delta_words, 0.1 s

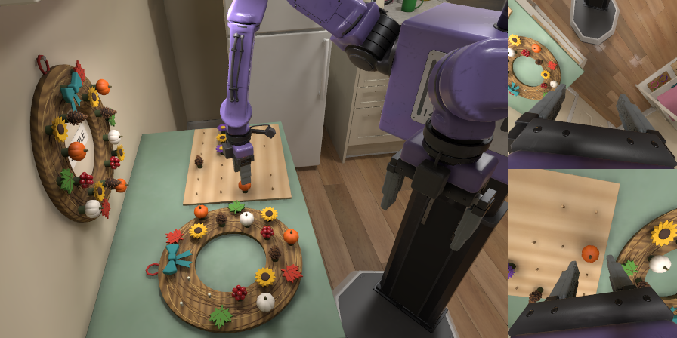R -64 652 759, 0 100 -1, 36 -1 -93, 52. L 224 376 328, 0 100 0, 67 0 -74, 94. Base. Camera 738, -3 64 77, 100 5 0

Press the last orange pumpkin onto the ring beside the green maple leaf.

R right 1 down 1 away 6 cw 1 L near 1 B500500500
